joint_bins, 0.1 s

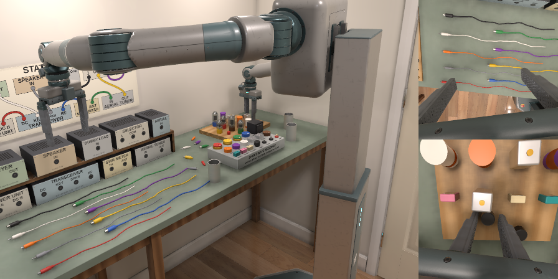R joints 29 54 -34 62 63 -76 -76, 546 -637 865, 0 0 -100, 94 -33 0, 39. L joints 91 58 -97 79 -88 84 -160, 653 501 1143, 0 0 -100, 0 -100 0, 128. Torso joints 924. Base. Camera -340 1255 1577, 49 -79 -37, -86 -51 -3

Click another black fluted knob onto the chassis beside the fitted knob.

128 128 128 128 128 128 128 77 128 128 128 128 128 128 128 255 128 128 128 128
